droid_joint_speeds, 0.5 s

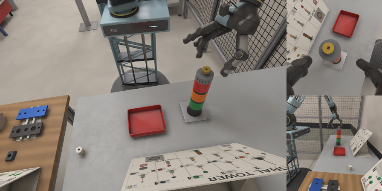R joints -18 29 41 112 -52 72 -117, 523 338 279, 32 -44 -84, -89 -44 -11, 96, tips 0 -61 176, 30 125 157, 0 59 178, -30 124 157. Torso joints 485. Camera 941 136 664, -60 -8 -80, 1 100 -10

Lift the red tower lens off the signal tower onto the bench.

[-0.26, 0.12, -0.03, 0.17, -0.47, 0.22, -0.12, 0.30, 0.000, 0.000, 0.000, 0.000, 0.000, 0.000, 0.000, 0.000, 0.000, 0.000, 0.000, 0.000, 0.000]
